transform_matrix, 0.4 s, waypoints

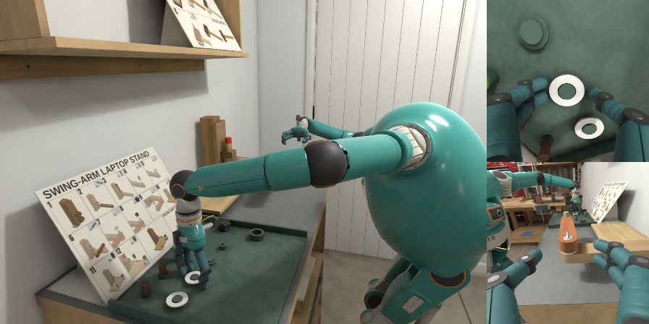R 489 -227 180, -12 98 -17, 99 12 0, 70, tips 0 -44 145, 12 42 147, -12 43 147. L 460 606 26, -1 0 -100, -91 40 1, 55, tips 0 37 146, 12 -35 147, -12 -35 147. Base. Camera 39 1124 510, 45 -85 -29, -89 -46 -3
right matrix: -0.017 0.992 -0.121 0.489 0.165 0.123 0.979 -0.227 0.986 -0.004 -0.165 0.180; gripper: 0.070; thumb: 0.000 -0.044 0.145; index: 0.012 0.042 0.147; middle: -0.012 0.043 0.147
left matrix: -0.405 -0.914 -0.009 0.460 -0.914 0.405 0.002 0.606 0.001 0.009 -1.000 0.026; gripper: 0.055; thumb: 0.000 0.037 0.146; index: 0.012 -0.035 0.147; middle: -0.012 -0.035 0.147
base: 0.000 0.000 0.000

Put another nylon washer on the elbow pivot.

right matrix: -0.017 0.992 -0.121 0.489 0.165 0.123 0.979 -0.227 0.986 -0.003 -0.166 0.181; index: 0.012 0.043 0.147; middle: -0.012 0.043 0.146
left matrix: -0.405 -0.914 -0.008 0.460 -0.914 0.405 0.003 0.606 0.000 0.008 -1.000 0.025; gripper: 0.045; thumb: 0.000 0.032 0.146; index: 0.012 -0.031 0.147; middle: -0.012 -0.031 0.147
